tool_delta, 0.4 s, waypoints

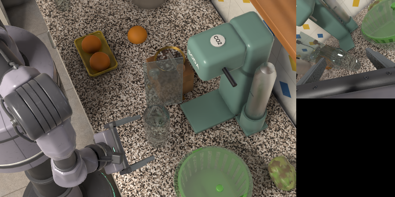R -77 1255 583, 64 55 53, 31 46 -84, 110. Camera 1479, -4 87 49, 100 5 0

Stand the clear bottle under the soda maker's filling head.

R452502538529508441500
